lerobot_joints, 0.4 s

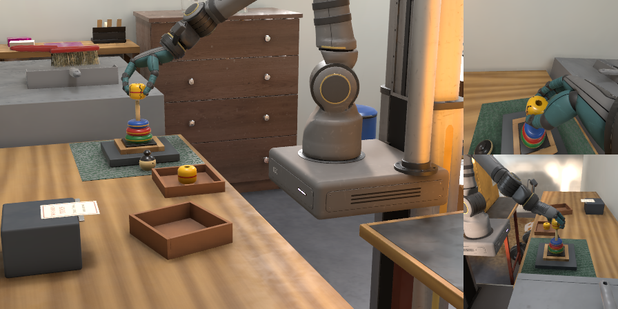R joints 22 -2 -14 122 60 30 -33, 467 -156 155, 35 45 -82, 79 -61 0, 30, tips 13 17 105, 20 59 105, 5 61 105. Torso joints 450. Base. Camera 727 1408 449, -28 -92 -27, -96 29 0
{"j1.pos": 21.7, "j2.pos": -1.6, "j3.pos": -14.3, "j4.pos": 122.4, "j5.pos": 59.9, "j6.pos": 30.0, "j7.pos": -32.8, "grip.pos": 38, "thumb_x.pos": 13.2, "thumb_y.pos": 17.1, "thumb_z.pos": 104.6, "index_x.pos": 20.0, "index_y.pos": 59.3, "index_z.pos": 105.1, "middle_x.pos": 5.3, "middle_y.pos": 61.1, "middle_z.pos": 105.4, "t1.pos": 450.1, "forward.pos": 0.0, "left.pos": 0.0, "turn_left.pos": 0.0}

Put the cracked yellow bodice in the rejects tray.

{"j1.pos": 15.9, "j2.pos": -10.1, "j3.pos": -5.7, "j4.pos": 127.2, "j5.pos": 48.7, "j6.pos": 25.5, "j7.pos": -15.7, "grip.pos": 19, "thumb_x.pos": 14.2, "thumb_y.pos": 35.6, "thumb_z.pos": 100.1, "index_x.pos": 19.0, "index_y.pos": 50.7, "index_z.pos": 103.1, "middle_x.pos": 5.3, "middle_y.pos": 50.5, "middle_z.pos": 102.4, "t1.pos": 450.1, "forward.pos": 0.1, "left.pos": 0.2, "turn_left.pos": 0.0}
